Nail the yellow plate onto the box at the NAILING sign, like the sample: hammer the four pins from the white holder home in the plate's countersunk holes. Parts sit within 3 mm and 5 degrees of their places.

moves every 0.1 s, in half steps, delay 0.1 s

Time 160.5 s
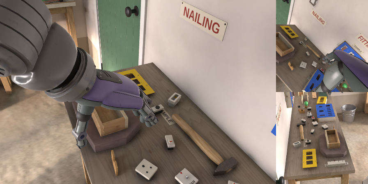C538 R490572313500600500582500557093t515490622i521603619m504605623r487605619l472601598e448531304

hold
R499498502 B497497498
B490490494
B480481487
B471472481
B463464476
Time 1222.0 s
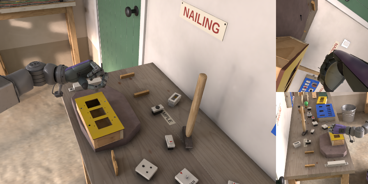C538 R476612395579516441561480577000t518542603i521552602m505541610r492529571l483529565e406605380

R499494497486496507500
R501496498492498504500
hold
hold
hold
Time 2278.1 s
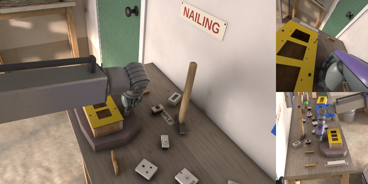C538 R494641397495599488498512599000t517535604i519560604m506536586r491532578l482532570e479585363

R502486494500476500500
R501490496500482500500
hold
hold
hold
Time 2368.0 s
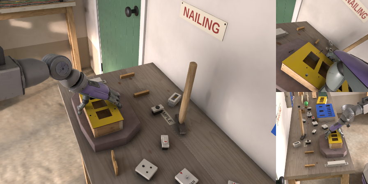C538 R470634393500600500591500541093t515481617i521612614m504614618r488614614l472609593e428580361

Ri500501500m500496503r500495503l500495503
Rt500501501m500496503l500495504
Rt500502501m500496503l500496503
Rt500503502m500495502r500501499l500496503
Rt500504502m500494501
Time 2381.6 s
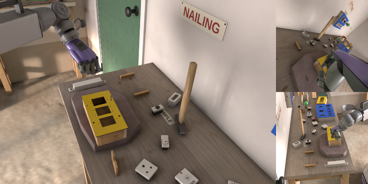C538 R459618420501600501578500437000t518536604i519560604m506536587r491531579l482532571e422567412

R494542506507538500500
R496546502507538500500
R497548501507536500500
R496546502507536500500
R494546501507536500500
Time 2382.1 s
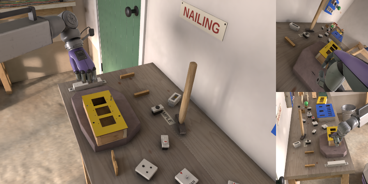C538 R457629422502600506553504415000t518536604i519560604m506536587r491531579l482532571e426576419

R494544501507536500500
R497536501504530501500
R497528501504524501500
R498514499
hold
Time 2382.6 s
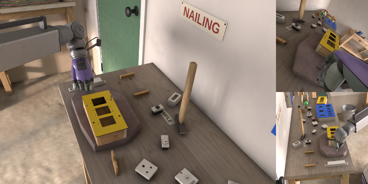C538 R457639424504599510528508404000t518536604i519560604m506536587r491531579l482532571e430584422

R499496497500500500500
R499498497
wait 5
R502502494
R505508492500498500500
R507512490
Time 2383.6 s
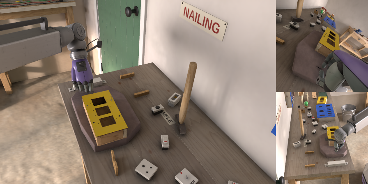C538 R457640423505599510527508404000t518536604i519560604m506536587r491531579l482532571e431585422

R505510492500496500500
R503506492
hold
hold
hold
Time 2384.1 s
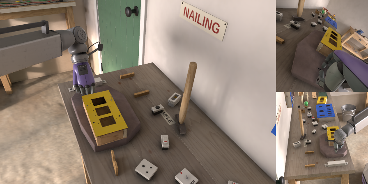C538 R458643422504599510529508405000t518536604i519560604m506536587r491531579l482532571e431587421

R498498499
R497498498
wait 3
R501500498
R501504498
R499506497
R499506497
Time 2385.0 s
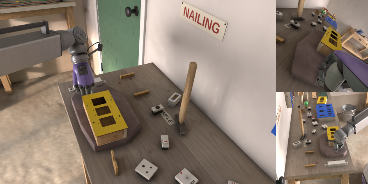C538 R458643422504599510529508405000t518536604i519560604m506536587r491531579l482532571e431587421

R498504499
hold
Ri499501502
Ri499502502
hold
Ri499502503
R498502499
hold
R498502499i499503503
R498502499502500501500
hold
R498502499i499503503
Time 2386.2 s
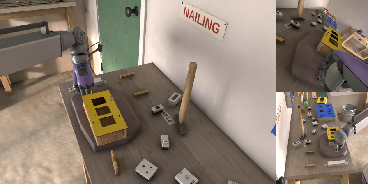C538 R458643422504599510529508405000t518536604i519559604m506536587r491531579l482532571e431587421

hold
Ri499504503
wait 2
Rt500501499i500500501
Rt500504498i500497498m500500498r500500498l501500499
Rt500507497i501494497m500498496r500499496l501499497
Rt501508496i502492496m500498496l502499496
Ri501494497m500498496r500499496l502499496
R499500497t500497501i499503502m500501503r500501502l500501502
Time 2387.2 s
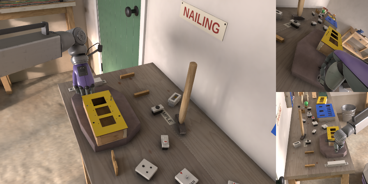C538 R457644422504599510529509405000t518542601i520554601m506534583r492530575l483531567e431588421

R499502497t499496502m500502504l500501502
Rm500501503
R501502498t500498502i499504503m500501502l500501502
Ri499505503m500501501l500501502
R501504498t500498503i499506504
hold
Rt500497503i499507504l500500501
R499504497i498507504
Rt500496504i498507505
Ri498507505
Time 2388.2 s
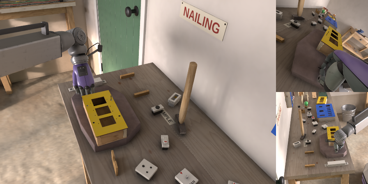C538 R457644422504599510529509405000t518539603i519556602m506536587r491532578l482532570e431588421

Ri498507505
Rt500496504i498508505
Rt500495504
Rt500498502i499502503
R501506498t500503501i500497500
R501504498i501496500
Rt500503500
R499502497
Ri500499499
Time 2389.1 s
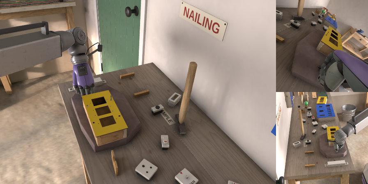C538 R457644422504599510529509405000t517541603i520554603m506536587r491532578l482532570e431587421

hold
R499504497t500502500
Rt500502501
hold
hold
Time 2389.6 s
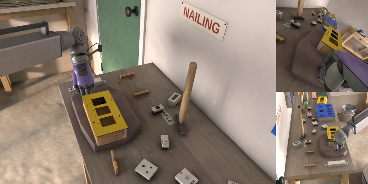C538 R457644422504599510529509405000t518542603i520554603m506536587r491532578l482532570e431588421

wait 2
R501502496t500499500i500498499m500500499
Rt501501499i501496498m500499497r500499497l501500498
Rt501504497i501494496m500498496r500499496l501499496
R501502498m500498496r500499496l502499496
R501502498m500498496r500499496l502499496
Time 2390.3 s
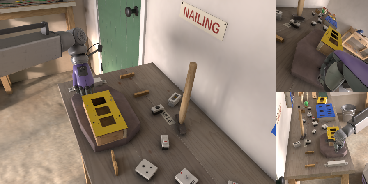C538 R457644422504599510529509405000t518542602i520552602m506535584r492531576l482532567e431588420

Rm500498496r500499496l501500496
R499502497t500505498i501495497m500499496r500499496l501499496
Rm500499496r500499496l501499496
Rm500499496r500499496l501500496
R501504498m500499496r500499496
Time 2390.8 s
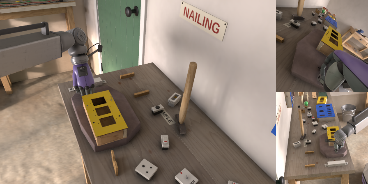C538 R457644422504599510529509405000t518542602i520552602m507533578r492529571l484530561e431588420

Rm500499496r500499496l500500498
R499502497m500499496r500499496l500500498
hold
Rm500500497r500500497
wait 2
R499498497m500501498r500501497
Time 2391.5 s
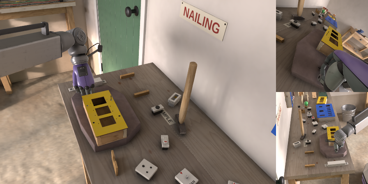C538 R457644422504599510529509405000t518542602i520552602m507532571r492528565l483531557e431588421

hold
R500496500
R500492500
R499488497
R499488497
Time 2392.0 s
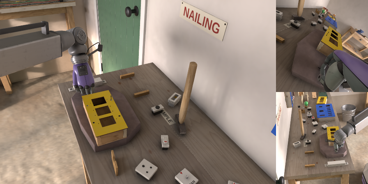C538 R457643422504599510529509405000t518542602i520552602m507533570r492529564l483531556e431587421

R499492497
hold
hold
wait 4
Rt501506497i501494496
hold
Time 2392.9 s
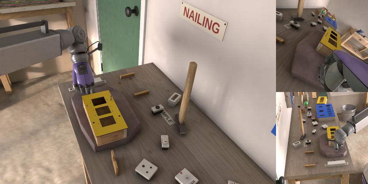C538 R457642422504599510529509405000t518542602i520552602m507533570r492529564l483531556e431586421

hold
Rt500507496i500493495
Rt500506497i500494496
Rt499502499i499497497m500500502r499500499l500500502
Rm500500504r499500502l500500504
